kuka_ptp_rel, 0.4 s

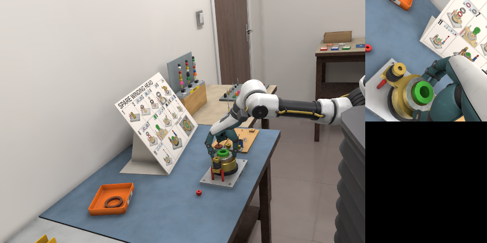R joints -6 26 112 13 -68 21, 417 -360 74, 0 -1 -100, 98 -18 0, 51, tips 13 14 124, 23 81 125, 4 78 125, -10 43 56, -22 42 51. Torso joints 440. Base. Camera 344 560 567, 19 -91 -37, -98 -15 -13

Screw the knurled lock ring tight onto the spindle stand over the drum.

PTP_REL {A1 0.17, A2 -0.81, A3 0.05, A4 -0.59, A5 -0.27, A6 -0.33}
GRIP(61.4)
SET_thumb({thumb_x -9.1, thumb_y -23.8, thumb_z 2.5})
SET_index({index_x 1.7, index_y 16.7, index_z 1.1})
SET_middle({middle_x -0.2, middle_y 12.4, middle_z 1.5})
